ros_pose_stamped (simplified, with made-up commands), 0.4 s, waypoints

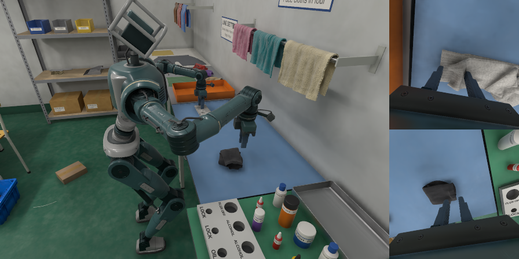R 416 -375 959, 1 8 -100, -18 -98 -8, 22. L 417 287 822, 0 -1 -100, 4 -100 1, 51. Base. Camera 56 -1054 1472, 20 83 -52, 97 -23 0
right_pose: {position: {x: 0.4157, y: -0.3747, z: 0.9589}, orientation: {x: -0.995, y: 0.091, z: -0.003, w: 0.040}}
right_gripper: {position: 0.0223}
left_pose: {position: {x: 0.4169, y: 0.2873, z: 0.8222}, orientation: {x: 1.000, y: 0.019, z: -0.002, w: 0.003}}
left_gripper: {position: 0.0511}
base: {forward: 0.0000, left: 0.0000, turn_left: 0.000}

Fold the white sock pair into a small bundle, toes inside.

right_pose: {position: {x: 0.4155, y: -0.3749, z: 0.9581}, orientation: {x: -0.995, y: 0.091, z: -0.005, w: 0.046}}
left_pose: {position: {x: 0.4168, y: 0.2874, z: 0.8183}, orientation: {x: 1.000, y: 0.016, z: -0.001, w: 0.004}}
base: {forward: -0.0003, left: 0.0002, turn_left: 0.000}
